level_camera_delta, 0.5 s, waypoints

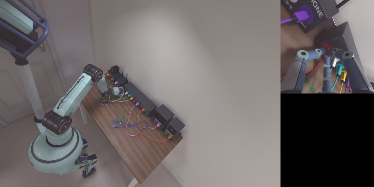R -8 1032 982, 67 44 60, 74 -46 -49, 6, tips 0 -14 145, 5 2 142, -13 7 145. Base. Camera 1889, 13 72 68, 98 -18 0

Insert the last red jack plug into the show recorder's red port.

R506500507500500500497t500518490i485492488m524487483 B500500500
